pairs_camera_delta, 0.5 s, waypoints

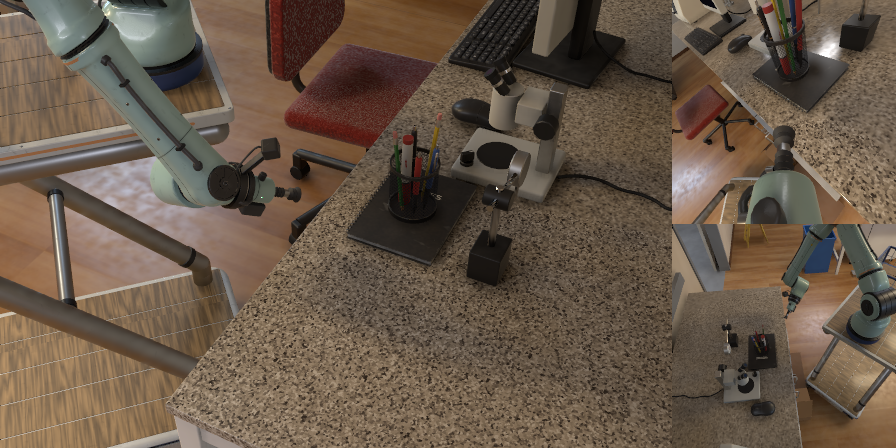R -61 -46 1330, 77 9 63, 43 66 -62, 40. Camera 954, -1 -74 -67

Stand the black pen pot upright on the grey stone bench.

position x=+97 y=-37 z=+21 rotation rx=+5.2 ry=+23.3 rz=-11.7
